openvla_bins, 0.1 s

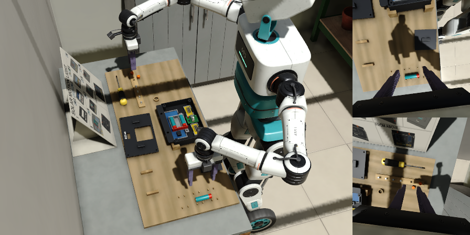R -206 -250 1947, -1 65 76, -28 -73 62, 37. L 96 235 1587, -1 64 77, 96 -21 18, 80. Base. Camera 2312, 0 -65 -76

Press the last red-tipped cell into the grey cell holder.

128 128 128 128 128 128 74 130 141 128 128 128 128 159 128 128 128
